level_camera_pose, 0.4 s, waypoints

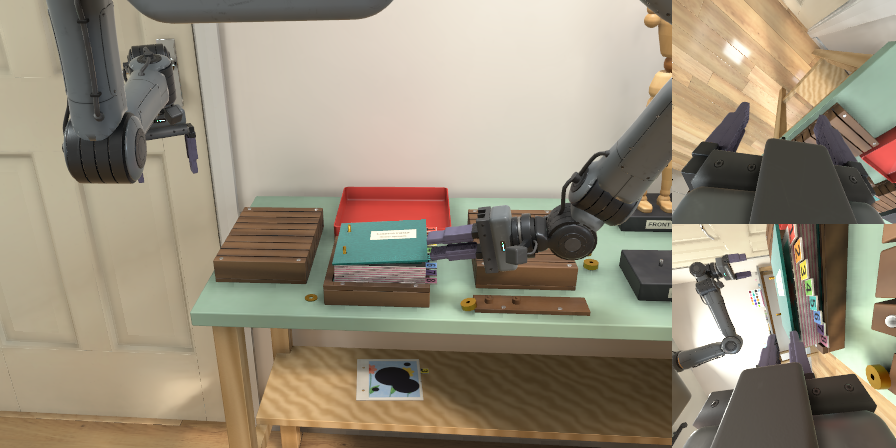R 144 501 968, -94 21 26, 22 98 -1, 18. L -351 452 1235, 0 100 0, 92 0 39, 94. Base. Camera 599, -2 43 90, 100 4 0
R536625492406521526522598499018 L412613559500600500592500539094 B500500500

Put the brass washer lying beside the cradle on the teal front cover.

R535617491410543507544588518034
